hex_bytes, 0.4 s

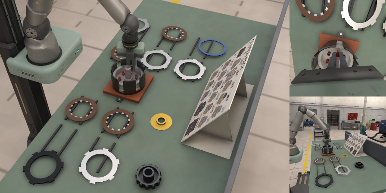R -73 1093 1217, -1 100 0, 99 1 -10, 11. Base. Camera 1178, -1 73 69, 100 1 0

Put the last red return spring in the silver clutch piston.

807804905800800800EF6800800800
